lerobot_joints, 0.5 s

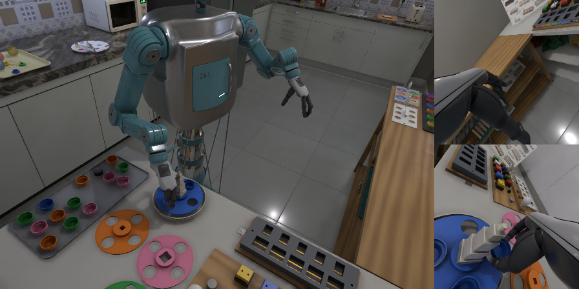R joints -20 13 16 130 8 -74 17, 325 -364 913, 0 0 -100, 94 -35 0, 25, tips 15 19 124, 15 73 125, 6 45 63. L joints 3 44 -3 144 32 -96 36, 360 283 1053, 0 0 -100, -100 0 0, 96, tips 15 12 123, 21 -106 124, 4 -106 125. Torso joints 422. Base. Camera 842 -706 1632, -54 58 -61, 69 72 8
{"right_j1.pos": -19.6, "right_j2.pos": 13.0, "right_j3.pos": 15.5, "right_j4.pos": 129.8, "right_j5.pos": 8.1, "right_j6.pos": -74.2, "right_j7.pos": 16.6, "right_grip.pos": 26, "right_thumb_x.pos": 15.1, "right_thumb_y.pos": 19.1, "right_thumb_z.pos": 124.3, "right_index_x.pos": 15.3, "right_index_y.pos": 73.0, "right_index_z.pos": 125.4, "right_middle_x.pos": 6.4, "right_middle_y.pos": 44.7, "right_middle_z.pos": 62.8, "left_j1.pos": 3.4, "left_j2.pos": 44.0, "left_j3.pos": -2.8, "left_j4.pos": 143.8, "left_j5.pos": 31.9, "left_j6.pos": -95.6, "left_j7.pos": 35.8, "left_grip.pos": 100, "left_thumb_x.pos": 15.1, "left_thumb_y.pos": 12.0, "left_thumb_z.pos": 123.1, "left_index_x.pos": 21.2, "left_index_y.pos": -105.7, "left_index_z.pos": 124.2, "left_middle_x.pos": 4.1, "left_middle_y.pos": -106.2, "left_middle_z.pos": 125.3, "t1.pos": 421.5, "forward.pos": 0.0, "left.pos": 0.0, "turn_left.pos": 0.0}

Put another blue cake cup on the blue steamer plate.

{"right_j1.pos": -20.6, "right_j2.pos": 11.9, "right_j3.pos": 14.8, "right_j4.pos": 126.0, "right_j5.pos": 7.1, "right_j6.pos": -69.1, "right_j7.pos": 16.2, "right_grip.pos": 30, "right_thumb_x.pos": 14.9, "right_thumb_y.pos": 16.2, "right_thumb_z.pos": 124.3, "right_index_x.pos": 15.0, "right_index_y.pos": 75.9, "right_index_z.pos": 125.5, "right_middle_x.pos": 6.4, "right_middle_y.pos": 44.7, "right_middle_z.pos": 62.7, "left_j1.pos": 3.4, "left_j2.pos": 44.0, "left_j3.pos": -2.8, "left_j4.pos": 143.9, "left_j5.pos": 32.0, "left_j6.pos": -95.6, "left_j7.pos": 35.8, "left_grip.pos": 100, "left_thumb_x.pos": 15.1, "left_thumb_y.pos": 12.0, "left_thumb_z.pos": 123.1, "left_index_x.pos": 21.2, "left_index_y.pos": -105.7, "left_index_z.pos": 124.2, "left_middle_x.pos": 4.1, "left_middle_y.pos": -106.2, "left_middle_z.pos": 125.3, "t1.pos": 421.5, "forward.pos": 0.1, "left.pos": 0.1, "turn_left.pos": 0.0}
